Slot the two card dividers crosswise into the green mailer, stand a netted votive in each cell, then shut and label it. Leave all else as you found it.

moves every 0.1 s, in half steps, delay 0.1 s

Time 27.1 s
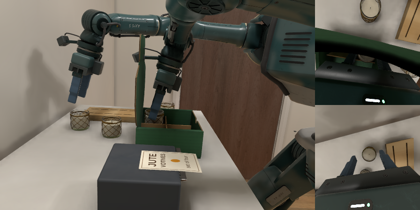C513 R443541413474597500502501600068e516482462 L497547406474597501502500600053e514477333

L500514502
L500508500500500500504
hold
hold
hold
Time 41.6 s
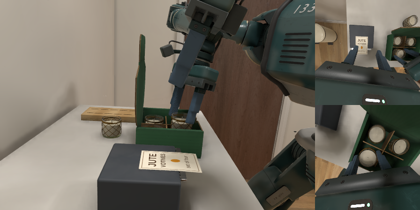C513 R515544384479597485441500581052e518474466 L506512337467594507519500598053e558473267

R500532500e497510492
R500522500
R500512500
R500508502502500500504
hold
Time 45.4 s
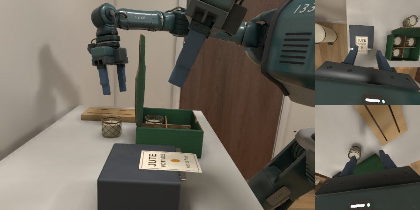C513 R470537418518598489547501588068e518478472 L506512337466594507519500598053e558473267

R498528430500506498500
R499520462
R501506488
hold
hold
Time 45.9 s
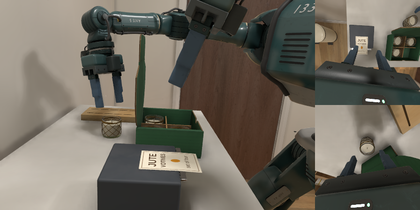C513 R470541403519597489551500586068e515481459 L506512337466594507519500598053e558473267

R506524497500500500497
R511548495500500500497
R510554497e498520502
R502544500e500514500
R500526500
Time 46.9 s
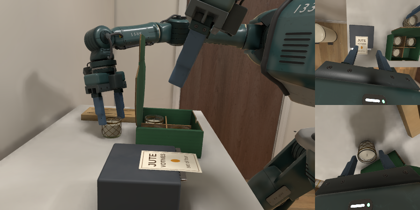C513 R471552402519597488551500586062e515486459 L506512337467594507519500598053e558473267

hold
R500500500500500500497
hold
R500500500500500500497
hold
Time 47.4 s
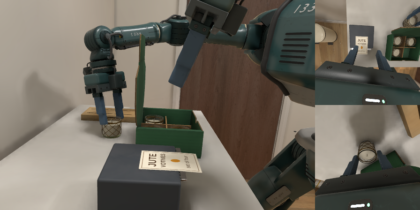C513 R471552402519597489551500586056e515486459 L506512337467594507519500598053e558473267

R500500500500500500497
hold
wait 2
R500454502
R501412510
R502416536500502500500
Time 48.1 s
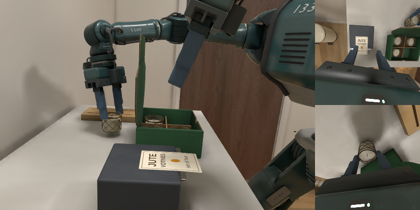C513 R471546402519597488551500586052e515484460 L506512337467594507519500598053e558473267

R502446566
R501472591500504498500
R504484602
R516488599500504500500
R527488587e536488578
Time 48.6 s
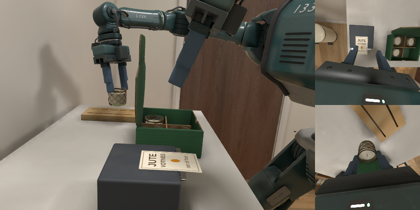C513 R473534427519597488554500584052e522477480 L506512337467594507519499598053e558473267

R543490573500502500500e541486576
R559492559500504498500
R577490541
R592492525500504500500
R596492509500504500500
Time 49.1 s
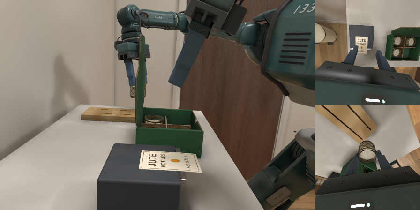C513 R488532441518597487556500583052e532475497 L506512337467594507519499598053e558473267

R594492495500504498500
R581494474e525490521
R569496453502504498500e504484500
R552498431e481486480
R538498417500502500500e463486458
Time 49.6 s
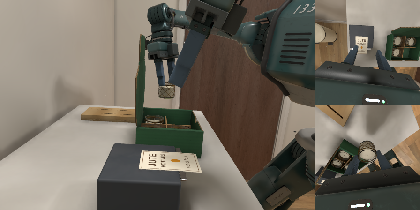C513 R510530434518597487559500580052e541473507 L506512337467594507519500598053e558473267

R529498402500502500500e451484441
R524502396500504500500e447484428
R519512405e453490431
R513518422
R507514457498502498500
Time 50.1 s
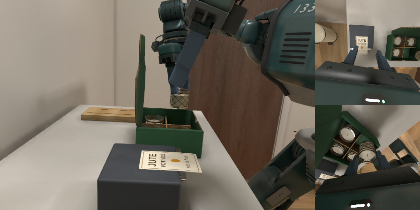C513 R518532407518598487561500579052e527469487 L506512337467594507519500598053e558473267

hold
R500500500
hold
R498502500
R498516500500500502500
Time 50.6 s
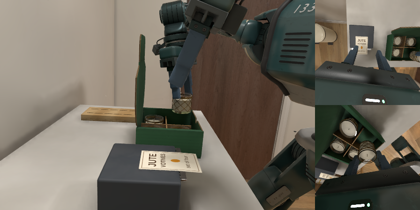C513 R518533405518597486562500579052e526470486 L506512337466594507519500598053e558473267

R500534502500502502500
R502548502
R500554500
R500550500
R498542500
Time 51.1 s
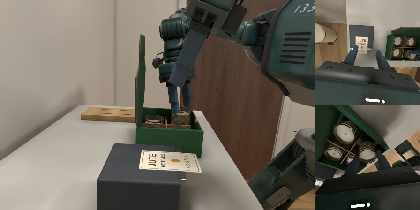C513 R518545405517597486562500578052e525475486 L506512337467594507519500598053e558473267

R498532502
R500524502
R500514502e500500498
R500508500500500500504
hold
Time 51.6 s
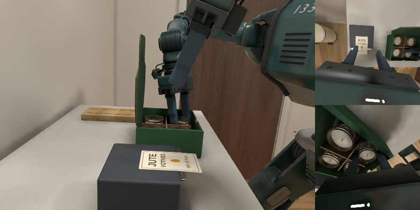C513 R518551405517597486562501578052e524478485 L506512337466594507519500598053e558473267

hold
hold
hold
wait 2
R500474500
R500444502500498500497
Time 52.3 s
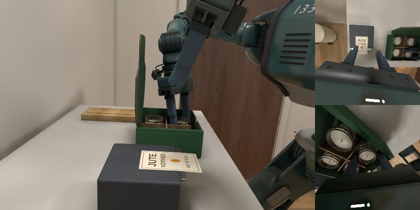C513 R518551405518597486562500578056e524478485 L506512337467594507519500598053e558473267

R499426506500494504500
R497424510501488510500
R494440519502478518500
R489458525503470524500
R486468532503464528500e523472525
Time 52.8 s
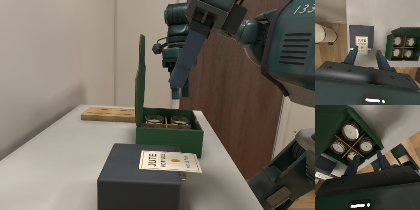C513 R517533409509599489551505586053e527470488 L506512337466594507519500598053e558473267

R486470534504462530500
R486470534504462532500
R486470532504460532500
R486468532504460532500
R486468532502462532500
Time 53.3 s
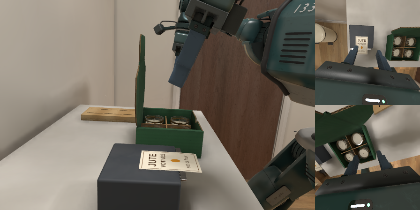C513 R513525418483598490513513598053e535465497 L506512337467594507519499598053e558473267

R488468532502462532500
R487468530504462532500
R487468530504460532500
R487466530504460532500e556514546
R487466530504462532500e560516545
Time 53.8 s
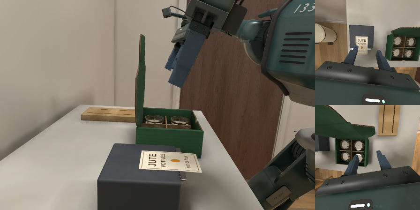C513 R509516426459589480472509596053e547467510 L506512337467594507519499598053e558473267

R489470525504464530500
R494482517502478518500
R499494506
hold
hold
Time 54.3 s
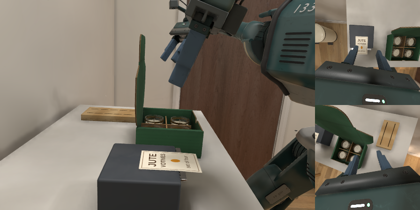C513 R507510431449581472452500588053e559471518 L506512337466594507519499598053e558473267

R500500500500500500500 B499500500
B491500500
B477500499
B462500498
B451500497
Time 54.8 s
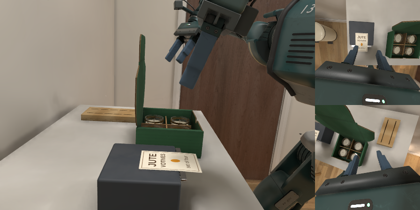C513 R513510431449582472452500588053e563471518 L512512337467594507519499598053e562473267

B446500497
R500500500 B448500498
B455500498
B467500498
B482500499
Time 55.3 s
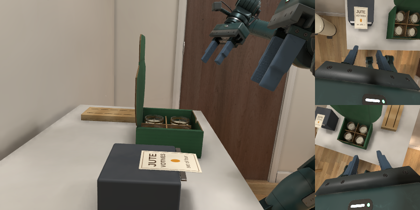C513 R542510431449581473453500588053e592471518 L540512338466594507520500598053e588473267

hold
hold
hold
hold
hold
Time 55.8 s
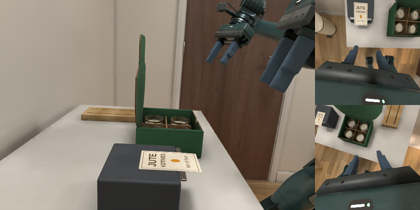C513 R544510431449582473453500588053e596471518 L542512338467594507520500598053e593473267

hold
R455502497 L464500518503508506500
R411502497 L430500539505516511500
R395506496 L415502546506518513500
R397504496500498500500e456494471 L417500546506518513500
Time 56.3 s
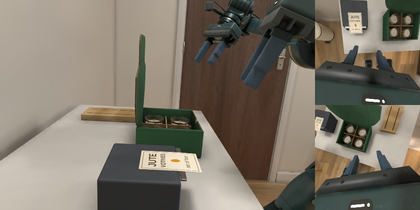C513 R528511431449582473453501588053e589471514 L530512344462591513529498596053e585472271

R399502494 L419498544506518513500
R397502494 L417500544506518513500
R397504494 L417500546506518515500e460496535
R405502495 L417498546506518515500
R441500499 L417496544506516515500
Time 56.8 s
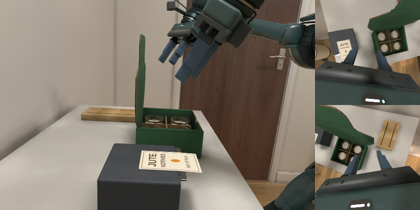C513 R501512429450582472453500588053e576471503 L507512357454585525545498589053e574472281

R480498498 L424500541506516513500
L455500526503510510500
L485498508
hold
L500498500
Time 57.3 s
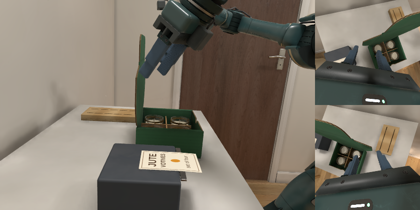C513 R498512429449582472453500588053e575471502 L496512362451582530552500586053e568474286

hold
hold
R485520492 L485516510
R472540483498498500500 L470530518
R468546482 L466540518
R472540485500500500500 L474538515
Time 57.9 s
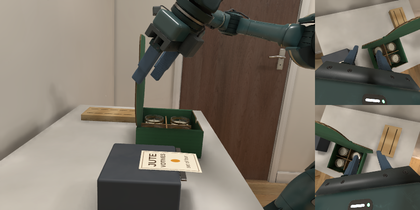C513 R494518427450581471452501588053e572473500 L492516365451582530552500586053e566475289

R480530488 L481532512
R487522490 L487524510
R497512490 L499512510
R507504489 L507502509
R513500492500502500500 L513498508500498500500
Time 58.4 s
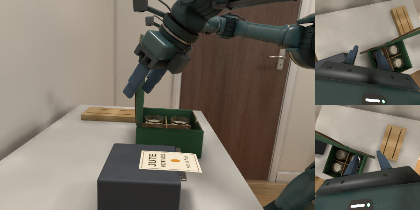C513 R491524423450581471452501588053e568476496 L489523368451581530552500586053e562478293

R515500494500504500500 L517500506500496500500
R517500494500508500500e504486502 L517500504500492500500
R519500492500512500495 L519500508500488500495
R519498490500518500500 L519498510500484500500
R520498483498520500495 L522498515502480500495
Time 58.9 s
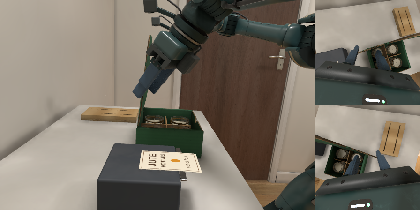C513 R495525423447582477460500592049e569474497 L493523369448582525544501590050e563477292

R522498479498522500500 L520498520502478502500
R519498478498524500495 L521498522502476502495
R516498480498526500500 L517498520502474500500
R514500482498526500495 L514500518502474498495
R512500480500526500500 L513500521500474500500e486484532
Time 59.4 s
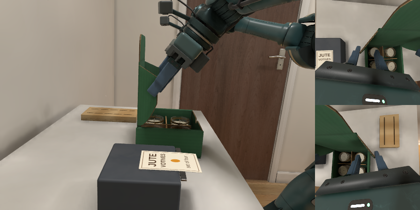C513 R500524418443581491485501599036e566471491 L498523373443581511519500598037e560474298

R508500479500526500495 L509500521500474500495
R504498481500524500500 L506500517500478500500
R502500486500518500495 L504500514500482500495
R501500492500512500500 L501500508500488500500
R500500498500506500495 L500500502500492500495
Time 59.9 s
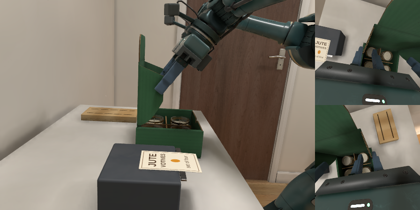C513 R502524414442581502504500600027e562469484 L500523377442581500501500600027e557472306

R500500500500502500500
R500500500500500500495 L500502502500500500495
hold
R500500498500500500495 L500502500500500498495
L500500500
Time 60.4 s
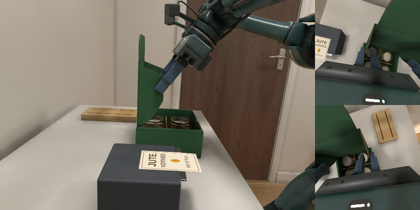C513 R502524415442581503506500600013e562469483 L500523377442581499498500600014e556471307

R500500500500500500497 L500500500500500500496
R500500500
R500500500500500500497 L500500500500500500497
hold
R500500498500500500497
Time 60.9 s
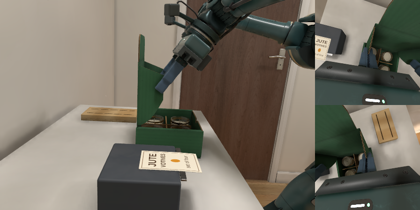C513 R502524415442581503506500600003e562469483 L500523376442581498498501600003e556471307

R504502498501500506500 L504502502501502506500
R512508499500500516500 L512508501502502516497
R518512498501500524505 L518512502501500524500
R520516500501498528500 L522516501501500528500
R520518500502498530500 L522518501502500532505
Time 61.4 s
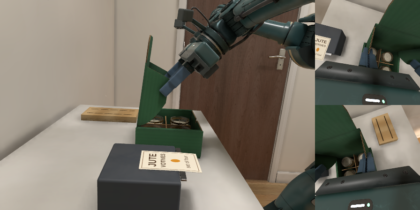C513 R505526414431572504507501600002e562469484 L503525376431572499498500600002e557472305

R520520498502500532500 L522520501502500532500
R520522498502500532500 L520522502502502532500
R520524498502500530500 L520524502500502530500
R518524498503500528500 L518524502501500528500
R516524498503500528500e485516474 L518524502501500528500e487512528
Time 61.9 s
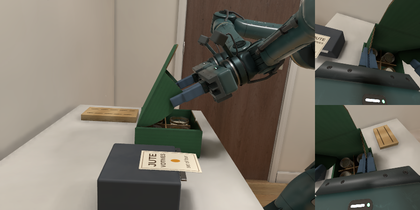C513 R510531414412547504506502600002e560476483 L508530376412547499498499600002e555478306

R514524496501498526500e483476446 L517524504501502524500e486466554
R512522497503500522500e483436411 L515524504500502520500e486426588
R506514497502500516500e490440417 L510518501500502514500e492432584
R502506500e497468456 Le501466542
L504504502500502500500
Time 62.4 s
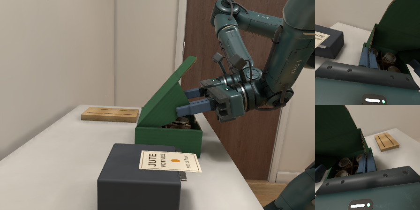C513 R513536414404527504505503600002e556469467 L511534376404527499499498600002e552470322

hold
hold
R500500498502500498512
hold
hold
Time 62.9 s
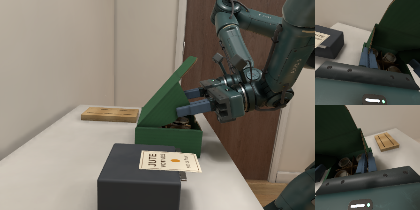C513 R513536414404528504505503600011e556468465 L511534376404527499499498600002e552469323

hold
R524500501
R566504500
R583500504496502497540
R566486512489508491540
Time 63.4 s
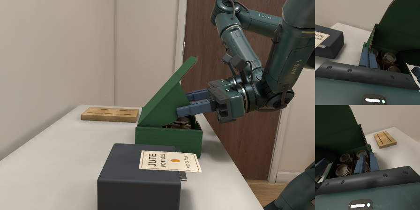C513 R524536414404529504506503600018e555469464 L511534376404526500499498600002e552469323

R525468527480520480538
R485450542470530469500
R464440551461534464500
R460436549459534463500
R461436545459534465500
